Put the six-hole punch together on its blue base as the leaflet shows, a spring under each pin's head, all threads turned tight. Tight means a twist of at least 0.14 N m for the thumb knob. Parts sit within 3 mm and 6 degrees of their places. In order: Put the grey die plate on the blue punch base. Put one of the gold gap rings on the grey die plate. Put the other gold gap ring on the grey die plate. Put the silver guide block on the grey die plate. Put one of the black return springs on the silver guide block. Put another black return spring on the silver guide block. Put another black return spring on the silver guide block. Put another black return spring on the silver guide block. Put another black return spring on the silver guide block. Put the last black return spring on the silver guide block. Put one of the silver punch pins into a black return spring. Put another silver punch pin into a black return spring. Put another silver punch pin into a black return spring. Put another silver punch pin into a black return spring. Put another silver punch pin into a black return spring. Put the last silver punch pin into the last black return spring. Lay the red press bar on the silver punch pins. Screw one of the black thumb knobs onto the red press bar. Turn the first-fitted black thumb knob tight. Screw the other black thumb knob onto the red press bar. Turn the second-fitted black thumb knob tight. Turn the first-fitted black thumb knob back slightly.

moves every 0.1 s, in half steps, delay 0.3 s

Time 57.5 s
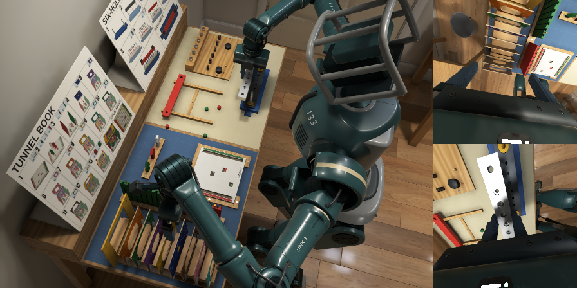C557 R539791507500600500597500475028e594734559 L486748358500600501526499597110e532724308

R532506531
R522516521
R510524510
R502524501
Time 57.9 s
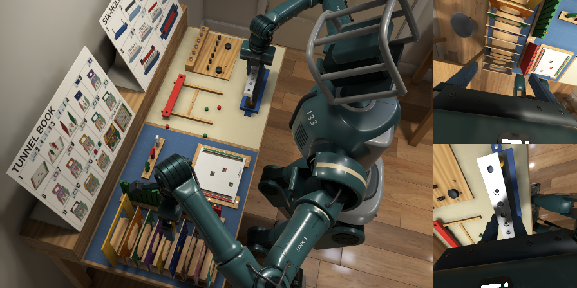C557 R545792513500600500597500475028e604735560 L486748358500600501526499597110e532724308

R499516502
R499508502
hold
hold
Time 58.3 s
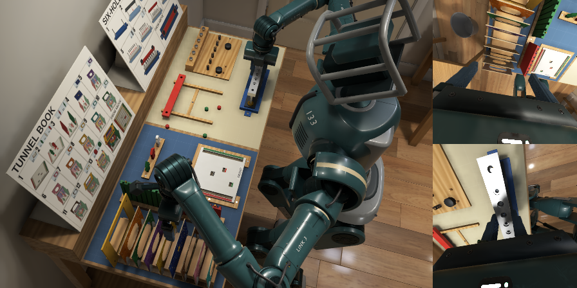C557 R548796515500600500597500475028e609736559 L486748358500600501526499597110e532724308

R501504498
R504502495
hold
hold
R500498500
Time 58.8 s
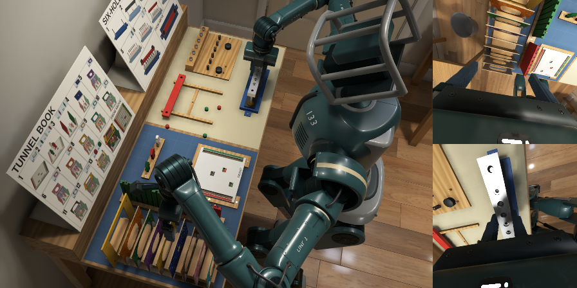C557 R548796515500600500597500475028e609736559 L486748358500600501526499597110e532724308

R498498503
R496498505
R496498505
hold
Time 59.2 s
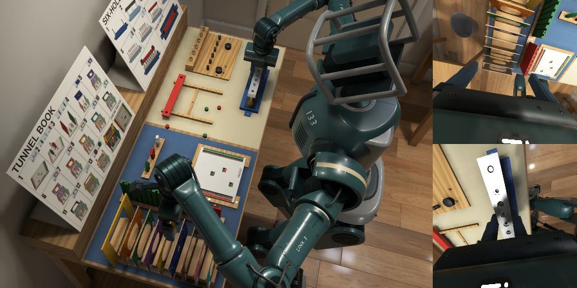C557 R548797515500600500597500475028e608736559 L486748358500600501526499597110e532724308

R498500503
R499502502
R500502500
R500502500
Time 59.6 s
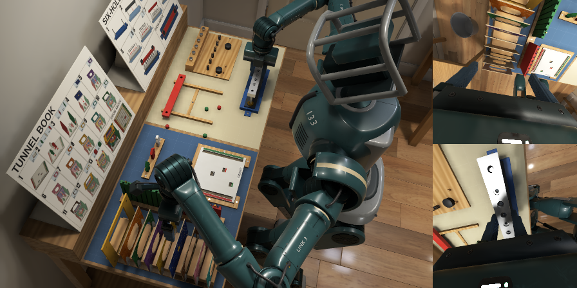C557 R548797515501600500597499475028e608736559 L486748358500600501526499597110e532724308

hold
hold
hold
R500514500
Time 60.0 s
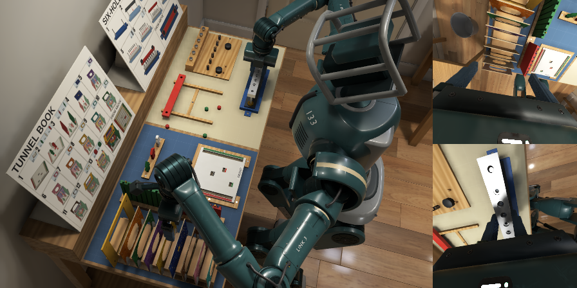C557 R548797515500600500597500475028e608736559 L486748358500600501526499597110e532724308

R500530500
R499546502
R499552502
R499544502
R499530502
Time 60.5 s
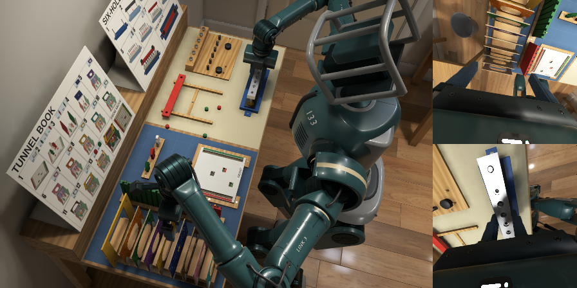C557 R548800515500600500597500475028e608737559 L486748358500600501526499597110e532724308

R500514500
hold
R500502500
hold
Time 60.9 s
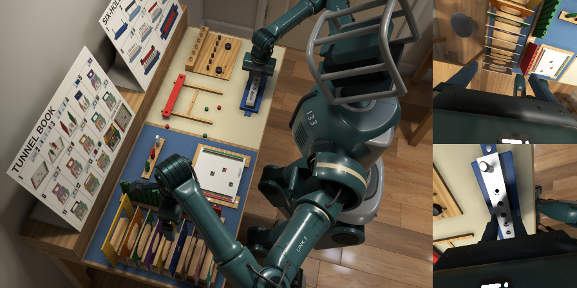C557 R548809515500600500597500475028e607739559 L486748358500600501526499597110e532724308

R500504500500500500510
hold
R500502500
hold
R500496500
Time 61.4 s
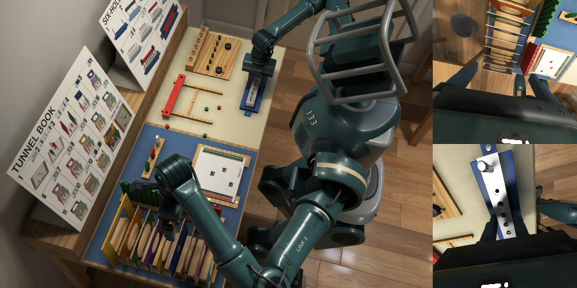C557 R548810515500600500597500475036e607739559 L486748358500600501526499597110e532724308

R500480500
R500460500
R499434502
R493416510
R479428539
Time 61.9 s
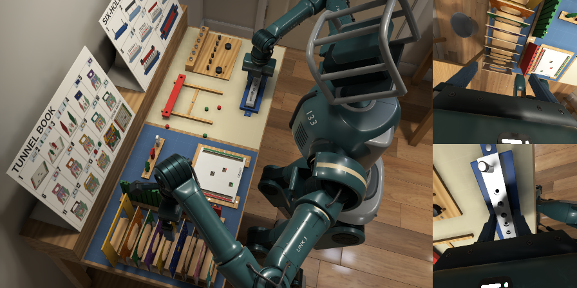C557 R548809515500600500597500475038e607739559 L486748358500600501526499597110e532724308

R463452570
R452478592
R448492598
R448500598e483496503
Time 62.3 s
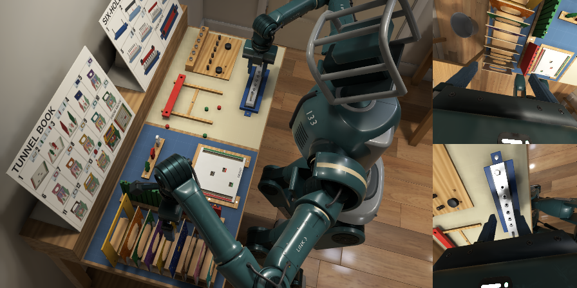C557 R546794518500600500597500475038e609736559 L486748358500600501526499597110e532724308

R448502601502500501500e476494502
R447502602e469496502
R446502600e462500502
R445500601e453500500
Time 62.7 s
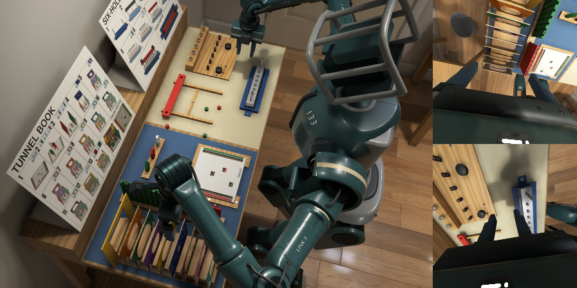C557 R535791538501600499597499475038e607735559 L486747358500600501526499597110e532723308

R446502600e447500498
R446508600e442500494
R450522592503500502500e437504491
R464548565e453514490
